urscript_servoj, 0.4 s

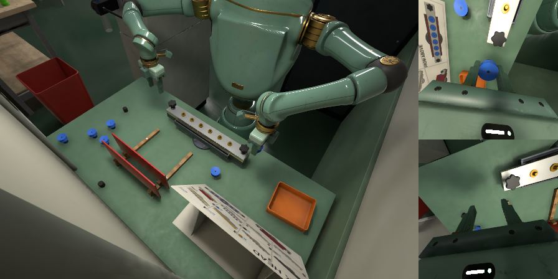R joints 77 69 -78 125 117 -109 103, 372 -305 1030, 1 0 -100, 22 98 0, 56. L joints 108 43 -114 106 -110 86 -65, 457 211 1032, 1 0 -100, -99 17 -1, 36. Torso joints 397. Base. Camera 910 245 1657, -52 -26 -81, -48 88 2
servoj([1.3489, 1.2072, -1.3640, 2.1764, 2.0494, -1.9091, 1.7939]) # right
rq_move(125) # right
servoj([1.8777, 0.7523, -1.9908, 1.8426, -1.9204, 1.5091, -1.1391]) # left
rq_move(172) # left
set_torso([0.397])
set_base([0.000, 0.000, 0.0000])

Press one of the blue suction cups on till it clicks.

servoj([1.7964, 0.5582, -1.9363, 1.8905, -1.9742, 1.4880, -0.8692]) # left
rq_move(255) # left
set_base([0.000, 0.000, -0.0005])
